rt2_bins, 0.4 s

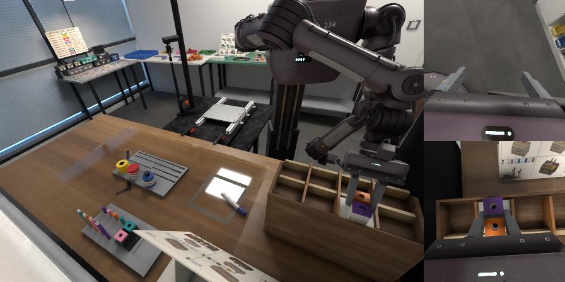R 588 24 1134, 46 -20 -87, -40 -92 0, 36. L 18 272 723, -20 66 -72, 71 61 36, 110. Base. Camera 906 -270 1576, -79 -13 -60, -9 99 -10

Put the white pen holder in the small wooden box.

0 128 128 120 128 128 128 195 128 128 128 128 128 128 0 128 128 128
